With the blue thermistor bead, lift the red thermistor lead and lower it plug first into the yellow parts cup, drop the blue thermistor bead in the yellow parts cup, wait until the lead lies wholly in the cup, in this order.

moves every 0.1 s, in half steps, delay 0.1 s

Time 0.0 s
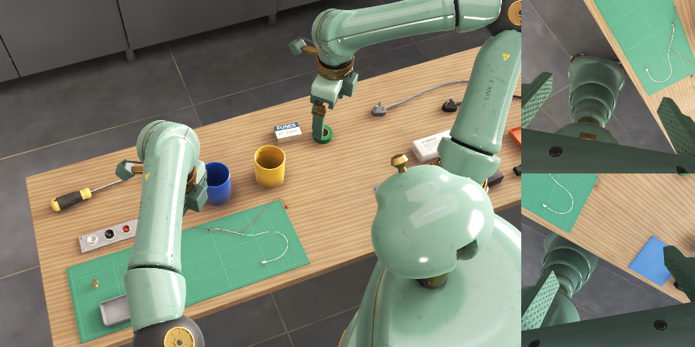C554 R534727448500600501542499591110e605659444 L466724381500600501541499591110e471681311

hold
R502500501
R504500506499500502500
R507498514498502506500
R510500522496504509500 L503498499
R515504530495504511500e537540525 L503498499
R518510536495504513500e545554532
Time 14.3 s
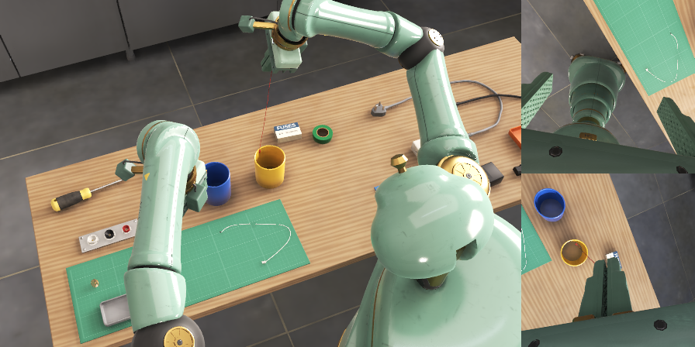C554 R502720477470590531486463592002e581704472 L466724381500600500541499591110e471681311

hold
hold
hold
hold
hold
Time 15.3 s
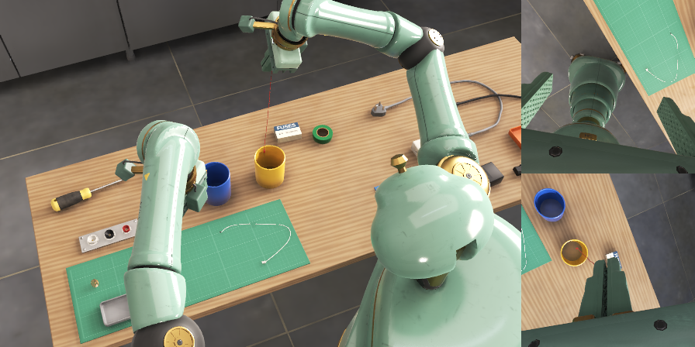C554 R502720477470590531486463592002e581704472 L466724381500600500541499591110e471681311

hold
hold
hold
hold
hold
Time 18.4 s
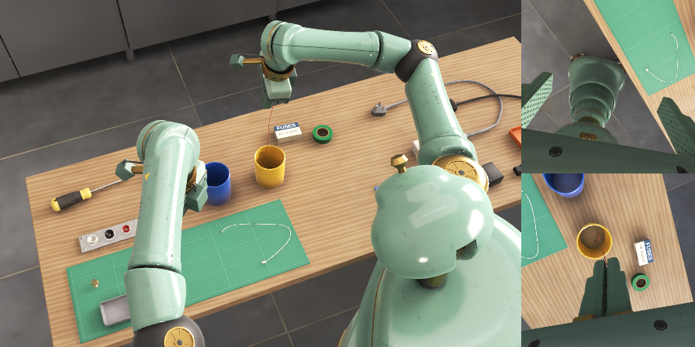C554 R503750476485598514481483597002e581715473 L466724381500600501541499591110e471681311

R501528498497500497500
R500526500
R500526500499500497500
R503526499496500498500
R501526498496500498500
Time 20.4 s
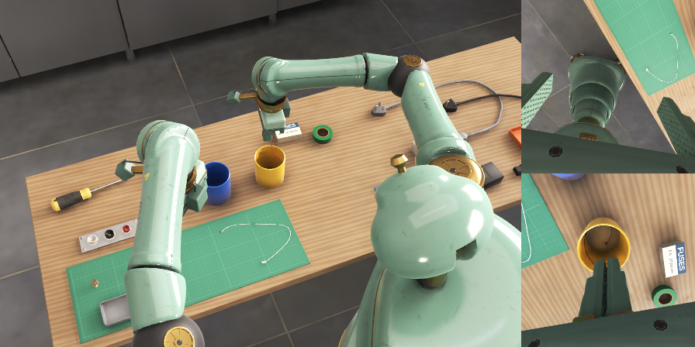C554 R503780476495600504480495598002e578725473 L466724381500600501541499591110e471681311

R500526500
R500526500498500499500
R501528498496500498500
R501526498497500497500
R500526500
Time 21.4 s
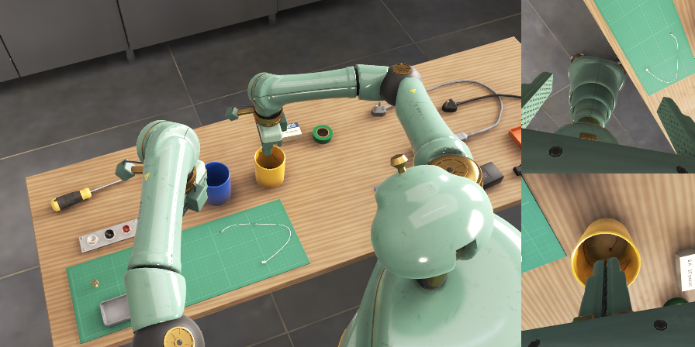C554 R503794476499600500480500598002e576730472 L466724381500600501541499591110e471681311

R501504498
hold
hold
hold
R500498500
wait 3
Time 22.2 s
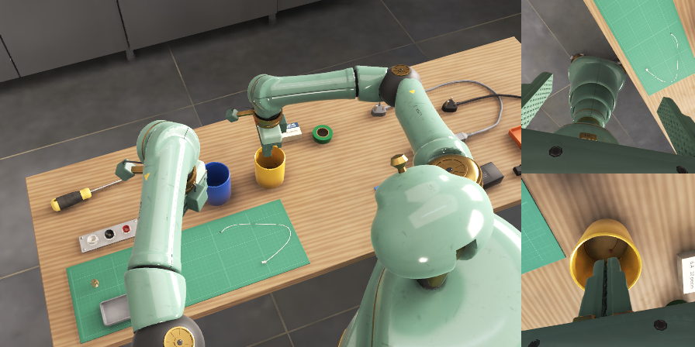C554 R503795476499600500480500598002e575730472 L466724381500600500541499591110e471681311

R501510498
R501520498
R503526499501500498500
R502526496
R502526496
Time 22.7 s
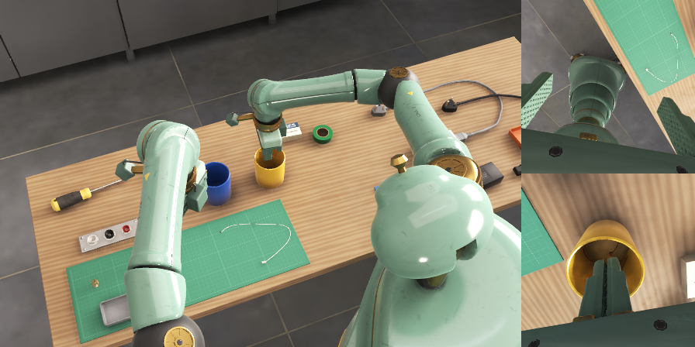C554 R503799476500600500480500598002e575732471 L466724381500600500541499591110e471681311

R502524496500500500514
R501514498
hold
hold
R501496498
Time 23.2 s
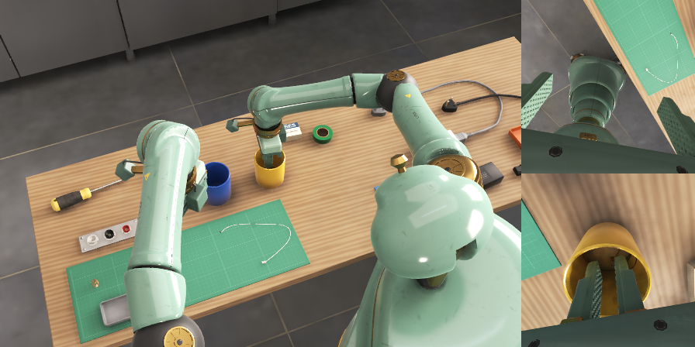C554 R503803475500600500480500598016e574734471 L466724381500600500541499591110e471681311

R501478498
R502454501
R502424501
R501404498
R501394498
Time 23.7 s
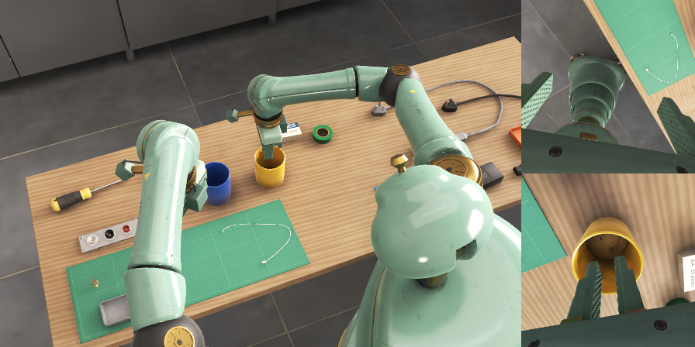C554 R504792475500600500480500598016e575730472 L466724381500600500541499591110e471681311

R503396499
R503416499
R501438498
R501466498501500498500
hold
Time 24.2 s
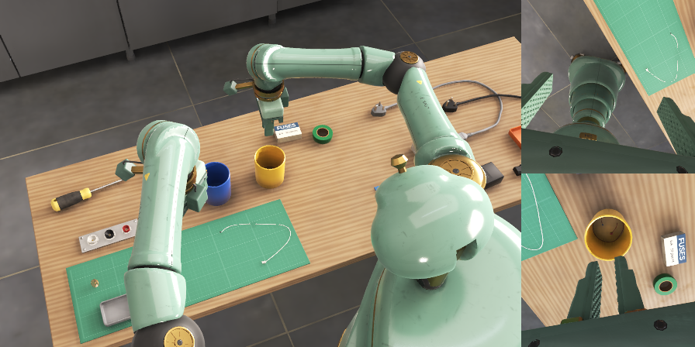C554 R503770475500600500480500598016e576721473 L466724381500600500541499591110e471681311

hold
hold
hold
hold
hold
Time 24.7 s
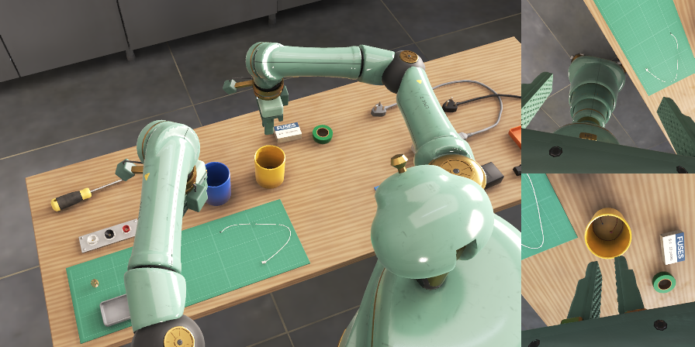C554 R504770475500600500480500598016e575721473 L466724381500600500541499591110e471681311

hold
hold
hold
hold
hold
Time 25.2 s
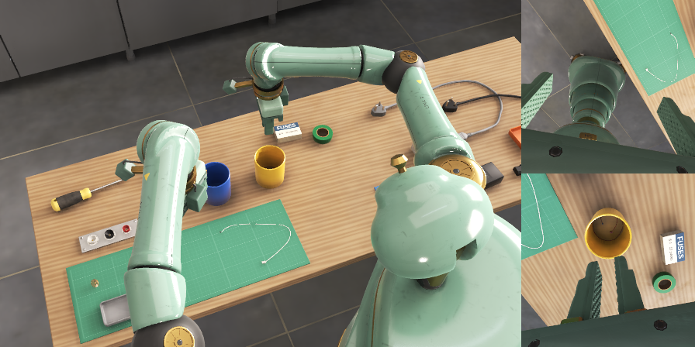C554 R504770475500600500480500598016e575721473 L466724381500600500541499591110e471681311

hold
hold
hold
hold
hold
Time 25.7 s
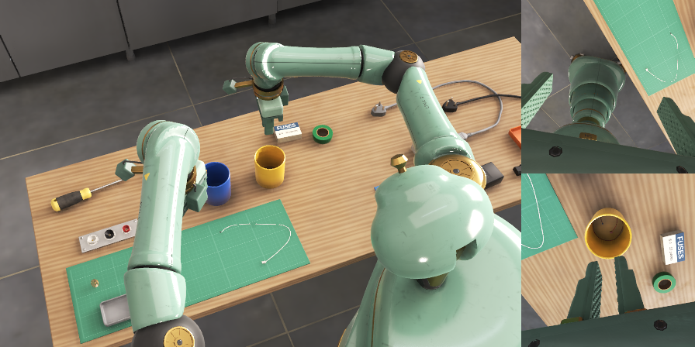C554 R504770475500600500480500598016e575721473 L466724381500600500541499591110e471681311

done
